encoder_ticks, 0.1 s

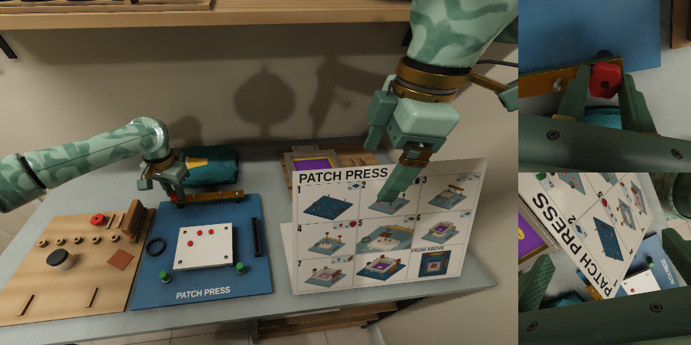R joints 128 46 -99 117 -102 113 -48, 396 -186 325, 0 0 -100, -99 17 0, 110. L joints 79 42 -82 85 109 -102 -123, 534 256 74, 0 0 -100, 29 96 0, 30. Torso joints 332. Base. Camera 150 1 551, 71 1 -71, 2 -100 0
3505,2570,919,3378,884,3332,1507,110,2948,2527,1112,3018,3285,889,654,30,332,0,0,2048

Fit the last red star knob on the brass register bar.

3505,2569,919,3378,884,3332,1507,110,2942,2525,1122,3017,3282,876,563,20,332,0,0,2048
